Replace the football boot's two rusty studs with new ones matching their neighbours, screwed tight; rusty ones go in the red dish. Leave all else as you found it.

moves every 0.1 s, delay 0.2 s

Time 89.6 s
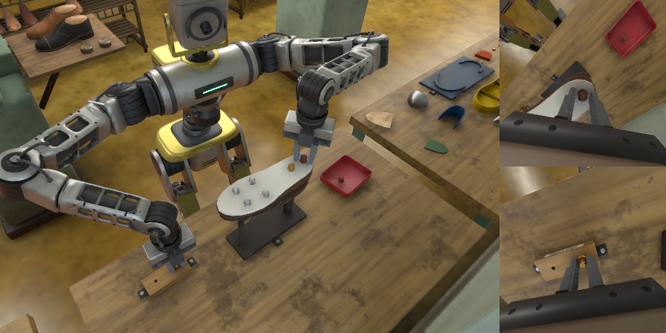C548 R453711353500600500584500554016e385634365 L533664402500600500595500469018e578620458

hold
L500500500500486500500
L500500500500462500500e498492502
L500500500500446500500
L500500500500441500500
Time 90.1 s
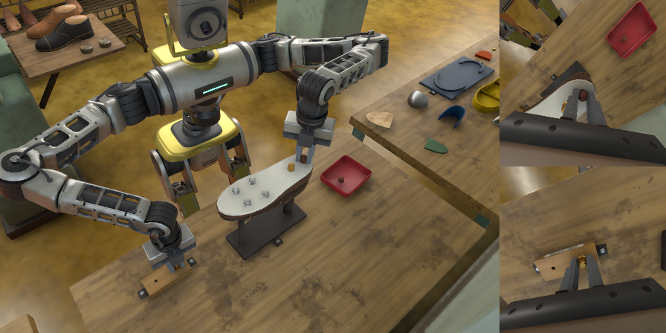C548 R453711353500600500584500554016e385634365 L533664402500600500600500494016e578619458

L500500500500440500500e497489503
L500500500500439500500
L500500500500439500500
L500500500500439500500e496488503
L500500500500439500500
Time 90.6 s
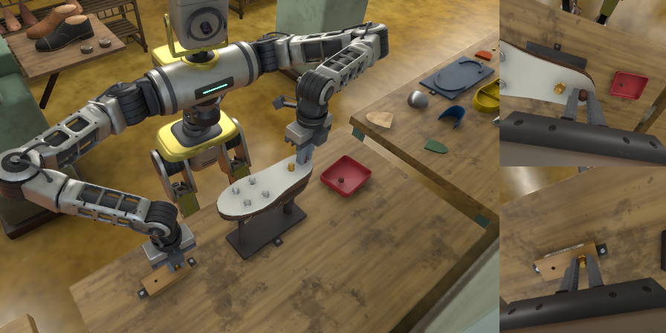C548 R453711353500600500584500554016e385635365 L534664402500600500549500587016e576614460

L500500500500440500500
L500500500500440500500e495487504
L500500500500439500500
L500500500500439500500
L500500499500440500500e493485504
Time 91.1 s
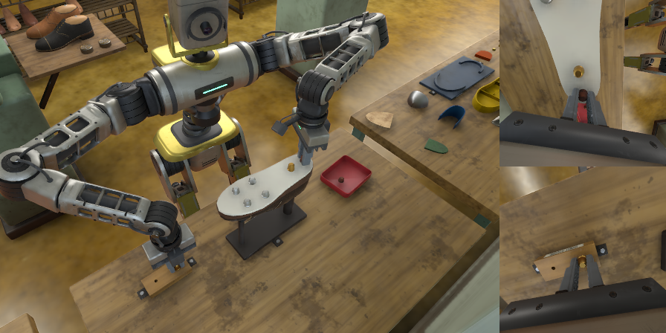C548 R453711353500600500584500554016e385635365 L534664403500600500443500582016e574607462

L500500499500440500500
L500500499500439499500
L500500499500439500500
L500500499499439500500e490485504
L500500499500440499500
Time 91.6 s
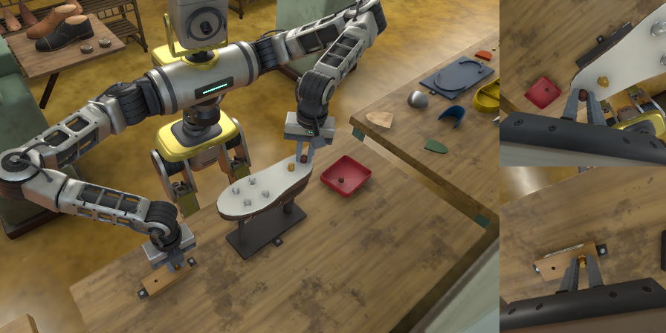C548 R453711353500600500584500554016e385634365 L533664403500600500401500484016e570600464

L500500499500440500500
L500499499500439500500
L500499499500439499500e484481503
L500498500500440499500
L500498500500440500500
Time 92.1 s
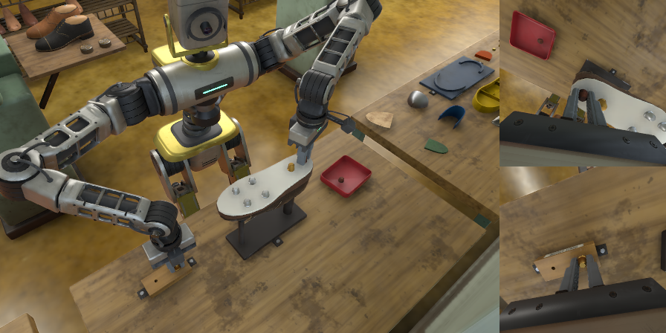C548 R453711353500600500584500554016e385635365 L533663402500600500472500404016e564591466

L500497500500440500500
L500497500500439499500e476481502
L500496500500453499500
L500496500500477500500
hold
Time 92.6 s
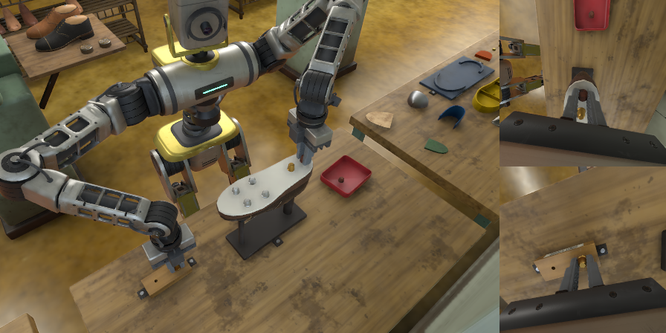C548 R453711353500600500584500554016e385635365 L533663402500600500565500424016e554583467

hold
L500500500500500500500
hold
hold
hold
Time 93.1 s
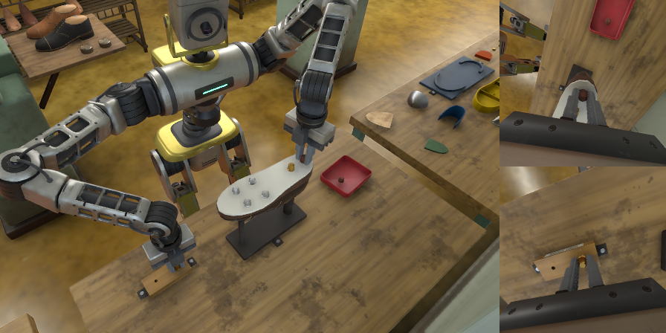C548 R453711353500600500584500554016e385634365 L533663402500600500574500432016e553582467

L500500501500500500510
hold
L500500500500502500500
L500499500500521500500
L500498500501544500500e522517498
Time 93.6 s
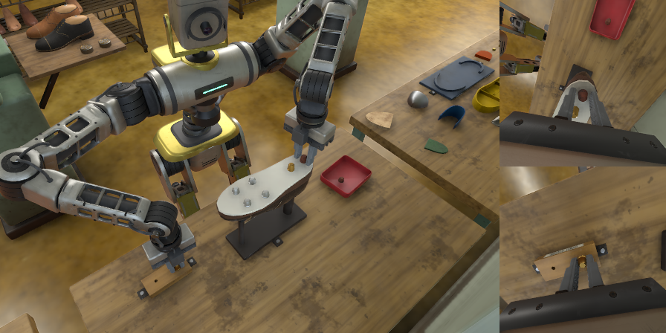C548 R453711353500600500584500554016e385635365 L533663402500600500570500429026e553582467

L500498500501557500500
L501500499500560500500
L500500500500560500500
L500500500500560500500
L500501500500560500500
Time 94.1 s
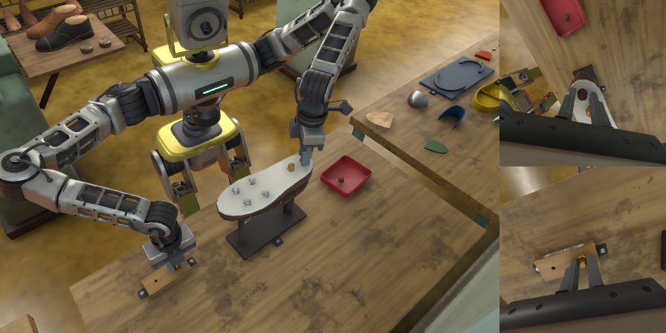C548 R453711353500600500584500554016e385635365 L533663402500600500484500401026e564592466

L500501500500560500500
L500500500500560500500
L500500500500560500500
L500501500500561500500e508513497
L500501500500561500500
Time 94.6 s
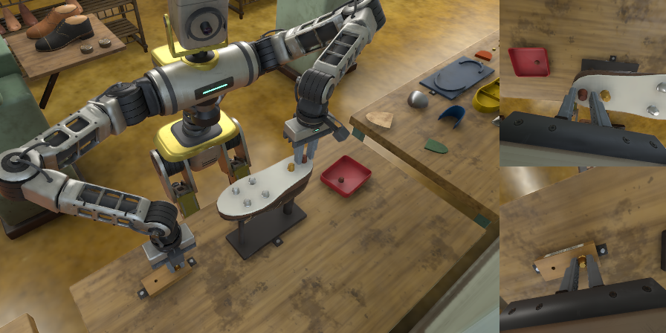C548 R453711353500600500584500554016e385635365 L533663402500600500402500483026e571601463

L500500500500560500500
L500500500500560500500e506512497
L500500500500560500500
L500501500500561500500
L500501500501561500500e503508498
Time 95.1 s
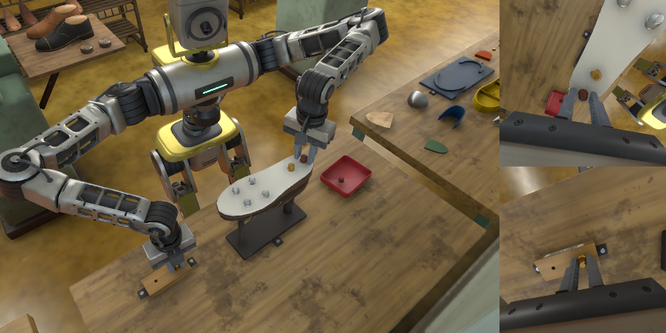C548 R453711353500600500584500554016e385634365 L533663402500600500442501581026e575608462

L500500500501560500500
L500500500500560500500e502507498
L500501500500560500500
L500500500500561500500
L500500500500559500500e503510497
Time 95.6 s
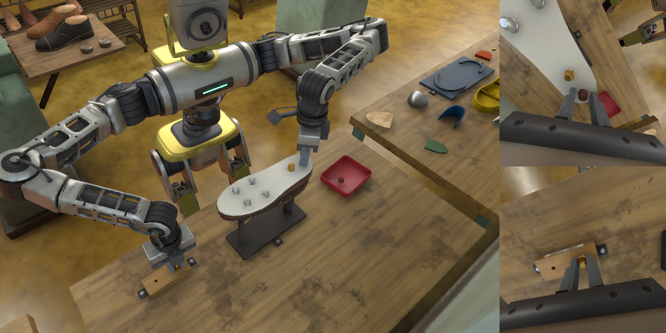C548 R453711353500600500584500554016e385635365 L533663402500600500548500588026e576613460

L500500500500540500500
L499500500500517500500
hold
hold
L500500500500499500474
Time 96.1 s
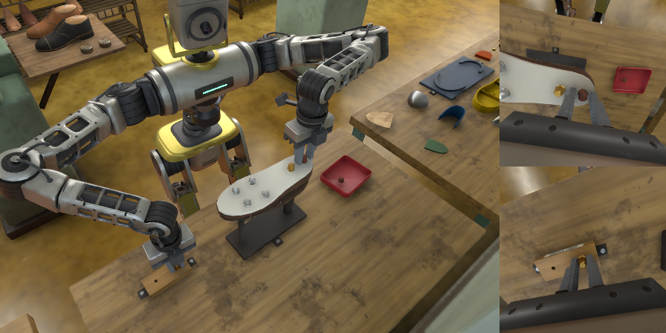C548 R453711353500600500584500554016e385635365 L533663402500600500583500555026e577616459

hold
hold
L500500500
L500500500500499500500
L500500500500480500500
L500500500500456500500
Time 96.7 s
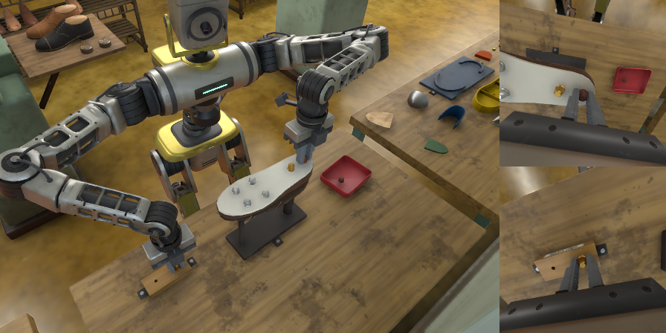C548 R453711353500600500584500554016e385635365 L533663402500600500583500556014e577616459

L500500500500443500500e496488503
L500500500500440500500
L500500500500439500500
L500500500500439500500e496488504
L500500500500440500500
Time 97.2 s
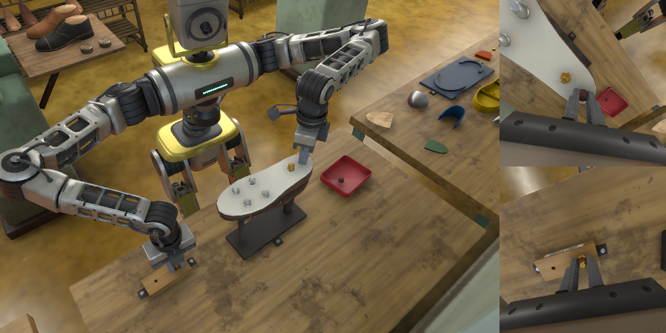C548 R453711353500600500584500554016e385635365 L533663402500600500499500600014e576611461

L500500500500440500500
L500500500500440500500e494486504
L500500500500439500500
L500500500500439500500
L500500500500440500500e492486504
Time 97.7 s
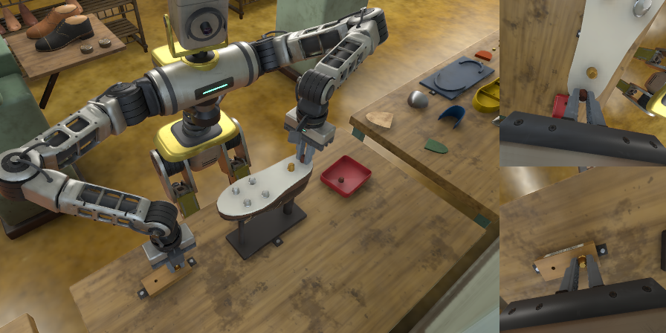C548 R453711353500600500584500554016e385635365 L533663402500600500410500543014e573604463

L500500500500440500500
L500500500500440499500
L500500500500439499500e489484503
L500500500500439500500
L500499500500440500500
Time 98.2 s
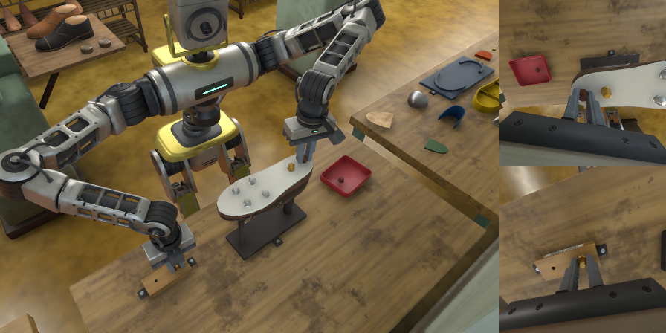C548 R453711353500600500584500554016e385635365 L533663402500600500422500437014e568597465

L500499500500440499500e484482503
L500498500500440499500
L500498499500440500500
L500498499500440500500
L500499500500441500500e479482503
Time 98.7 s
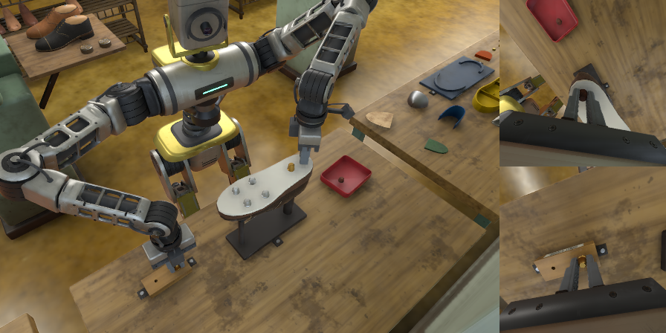C548 R453711353500600500584500554016e385635365 L533663402501600500512500401014e560588466

L500499500500460500500
L500499500500483500500
hold
hold
R500497500 L500496500
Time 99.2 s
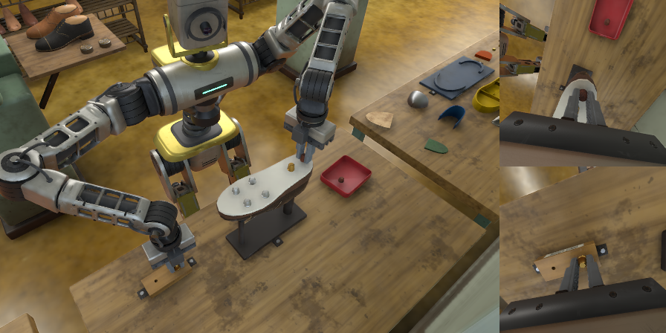C548 R453711353500600500584500554016e385635365 L534662402500600500574500432014e554583467

R500492500 L500491501500502500500
R500486500 L504482504500509500500
R500479500 L510475508500516500500e515505515
R500467500 L523476516500519500500e528513524
R501456500500496500500 L535482524500519500500e536522531
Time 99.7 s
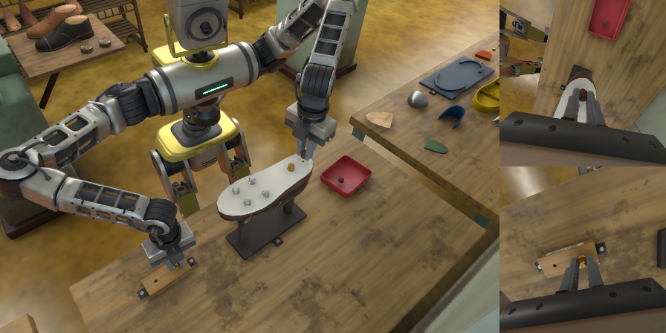C548 R453705353500600500584500554016e384633366 L535655404500600500564500424014e557583471

R501449501500480500500 L541490530500519500500e538529534
R500446500500463501500 L542495531500519500500e534530535
R500445500500455501500 L543499531501520500500
R503445501500454500500 L543501531501520499500
R508447505500453500500 L542504531501519499500
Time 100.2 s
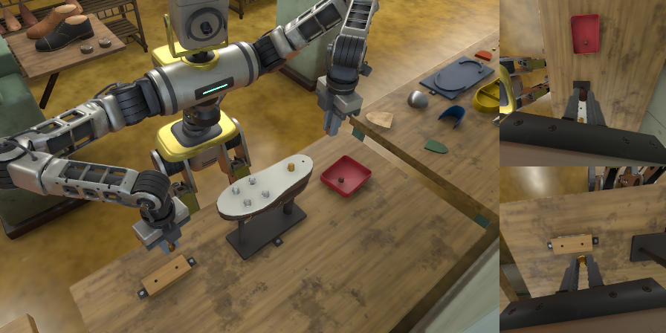C548 R453678353500600500552500586016e382626368 L557649419500600500533500406014e575597489

R514449509500453501500e518477497 L541508530500519499500
R524456515500453501500 L538519527500520500500
R532463519500453500500 L533530524500520500500
R539474523500453500500 L524540516501520500500
R543483526500454500500e541482494 L515547510500519499500
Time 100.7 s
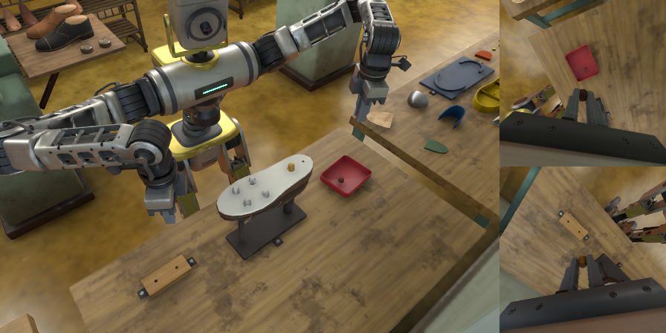C548 R461654358500600500476500597016e393615366 L576656433500600500501500400014e582613506

R546492528500454499500e544485495 L507551505500519499500e507529507
R547496529500454499500e546491495 L502552502500520500500e507527503
R547499529500453500500e549495497 L500548500500520500500e505520500
R547501528500453500500e550497500 L500543499500519500500e504518499
R547501529500454499500e551499503 L500531500500519500500
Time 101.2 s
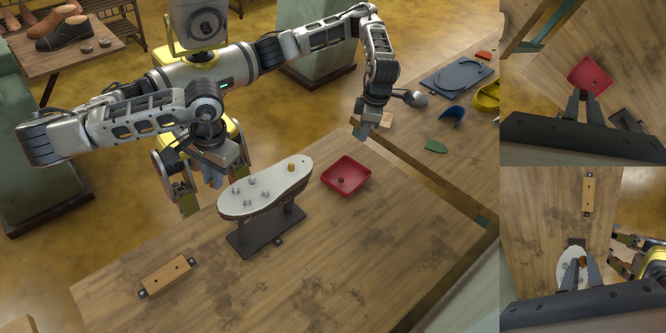C548 R487647374499600500407500536016e418608363 L582684437500600501461501408014e585627509

R547500529500454499500e551501507 L500520500499518500500
R547500528500454499500e552503511 L499509500499511500500
R547501528500453500500e551504515
R547502528500453500500e550505518
R546504528500454499500e548507521
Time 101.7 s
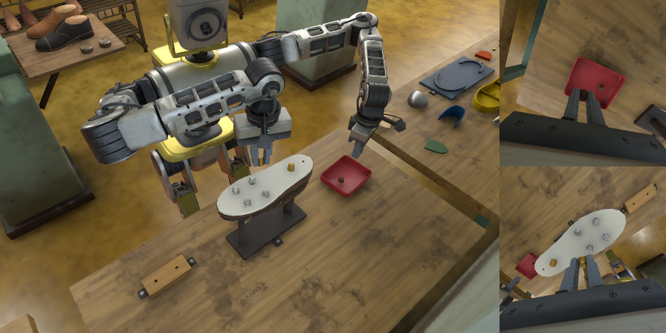C548 R511647388500600500409500460016e447609368 L581694437500600500440500420014e586631509

R543510526500454499500e542510522 L500500500
R536515522500456499500e535512520
R522516513500472499500
R509515504
R501509499
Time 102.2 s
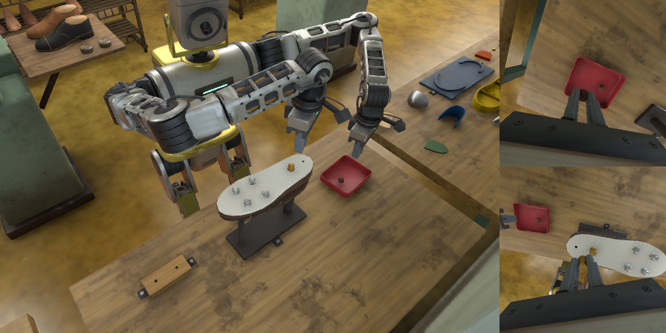C548 R533653402500600500470500405016e467614378 L582694437500600500440500420014e586631508

R500503499
hold
hold
R499503500500492500500 L499506499
R499506500500484500500 L499514499
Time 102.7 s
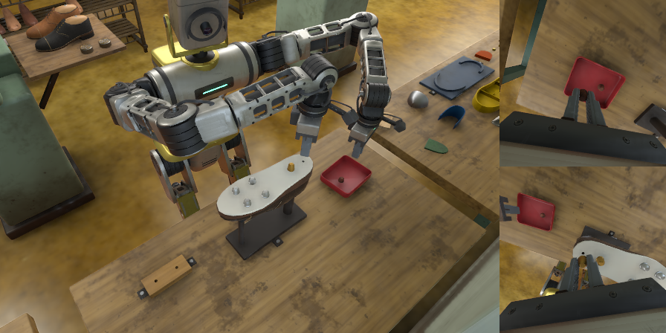C548 R534656402501600500472500404016e467616378 L581694437500600500440500420014e586631508

R500509500500480500500 L498520499
R500509500500480500500 L498523498
R500509500500481500500 L498525498
R500508500500482500500e501503499 L499525499
R500507500500489500500 L499520500e502510498
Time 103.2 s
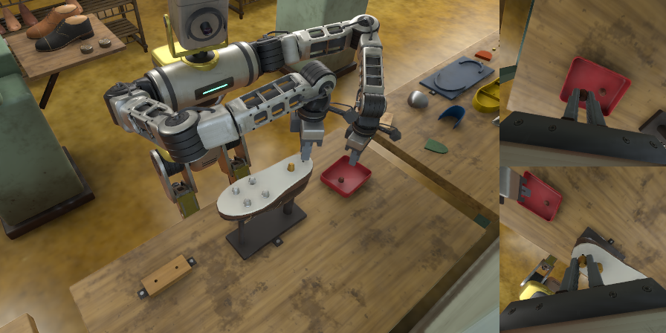C548 R534660402501600500507500400016e468620376 L581706436500600500440500420014e587633506

R500505500 L500515500e501507498
R500504500500500500500 L500511500e500503498
R499504500 L500507499
R500503500 L500503500
R500503500500503500500
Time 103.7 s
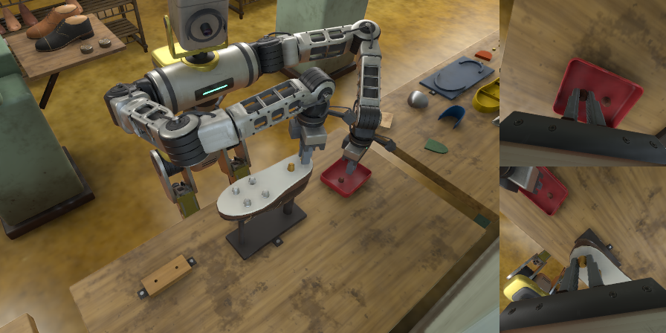C548 R533663402500600500514500401016e467621376 L580713436500600500440500420014e587636504

R500503500500522500500e500497499 L500501500
R501502500500542500500
R501502500500552500500e499493501
R501502500500553500500 Le500504501
R501502500500554500500
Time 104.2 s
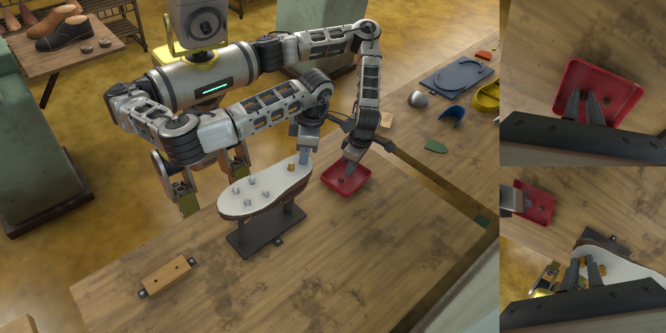C548 R533663402500600500455500411016e467619376 L580713436500600500440500420014e587635504

R501502500500554500500e498493502
R501502500500554500500
R500502500500554500500e498491502
R500502500500554500500
R500502500500553500500
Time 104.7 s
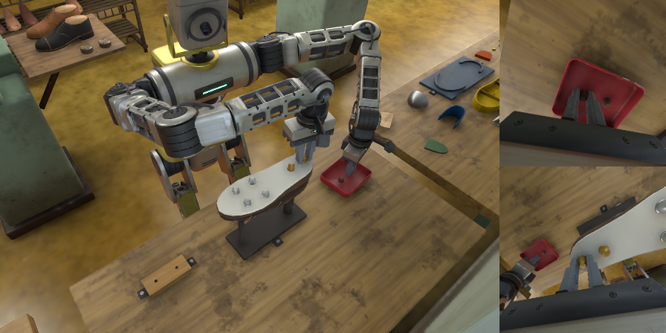C548 R533663402500600500402500480016e466615377 L580713436500600500440500420014e587635504

R500502500500553500500e498490504
R500502500500554500500
R500502500500554500500
R500502500500554500500e498491504
R500502500500554500500
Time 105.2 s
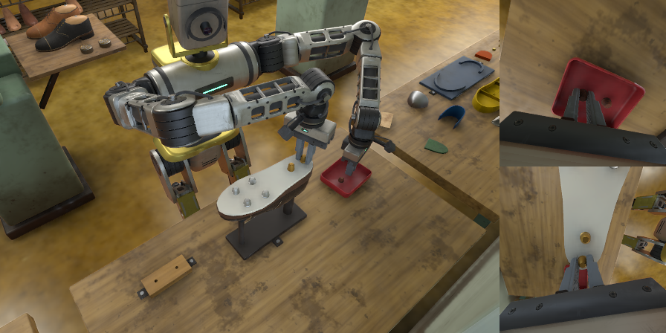C548 R533663402500600500437500577016e465611379 L580713436500600500440500420014e587635504

R500502500500554500500e498489506
R500502500500553500500
R500503500500553500500e498489506
R500503500500554500500
R500503500500554500500e498488508
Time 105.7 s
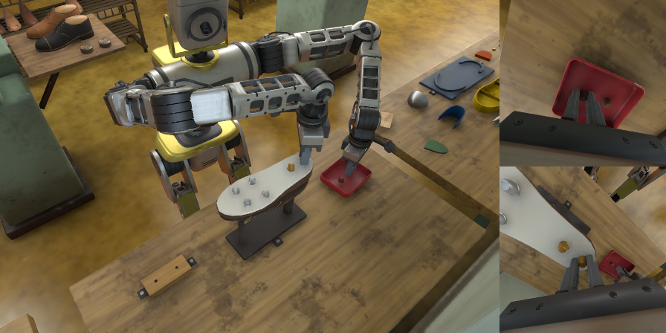C548 R534663402500600500520500598016e465605382 L580713436500600500440500420014e587635504

R500503500500554500500
R500503500500554500500e498488509
R500503500500554500500
R500503500500553500500e499488511
R500502500500553500500
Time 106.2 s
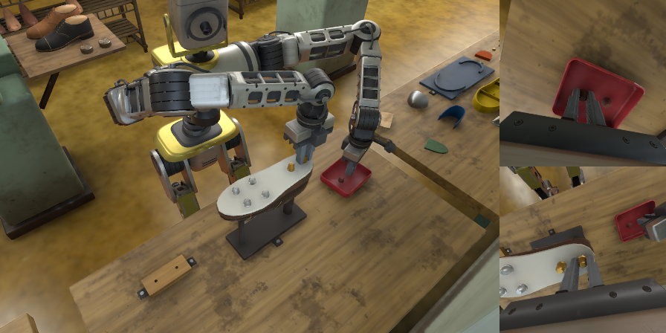C548 R533663402500600500593500536016e464599386 L580713436500600500440500420014e587635504

R500501500500554500500
R500500500500554500500e499494507
R500499500500554500500
R500498500500553500500
R501497500500550500500e500488515
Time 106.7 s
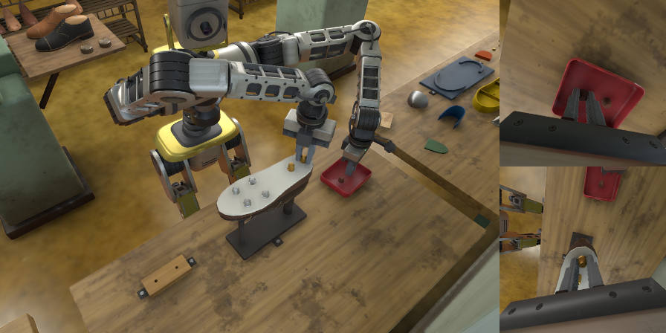C548 R533663402500600500581500441016e464594391 L580713436500600500440500420014e587635504

R501497500500532500500
hold
hold
hold
R500500500500500500500
